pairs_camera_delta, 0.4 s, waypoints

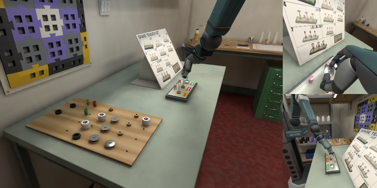R 200 -84 878, -33 84 44, 16 -40 90, 13, tips 18 27 107, 17 65 108, 7 45 65. Base. Camera 375, 0 -91 -42

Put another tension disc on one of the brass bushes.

position x=+6 y=-1 z=+6 rotation rx=+0.3 ry=+0.4 rz=+0.4 grip=-3 thumb thumb_x=+0 thumb_y=+2 thumb_z=-1 index index_x=+1 index_y=-4 index_z=-2 middle middle_x=+0 middle_y=-1 middle_z=+2 | base forward=+0 left=+0 turn_left=+0.0
